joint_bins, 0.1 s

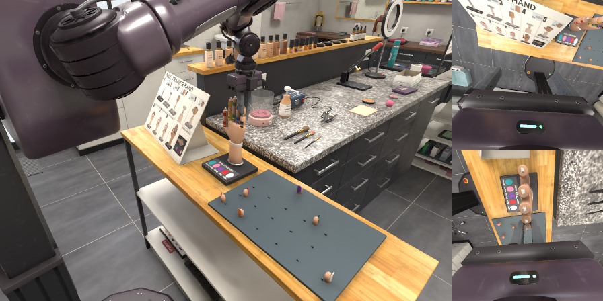R joints 110 9 -121 72 -69 28 70, 571 -59 1099, 0 0 -100, 99 -13 0, 15. L joints 154 40 -136 109 -79 43 143, 442 246 1278, 0 0 -100, 0 -100 0, 110. Torso joints 859. Base. Camera -81 -623 1437, 61 61 -51, 71 -71 1

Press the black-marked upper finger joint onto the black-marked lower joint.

128 128 128 128 128 128 128 0 128 128 128 128 128 128 128 255 128 128 128 128
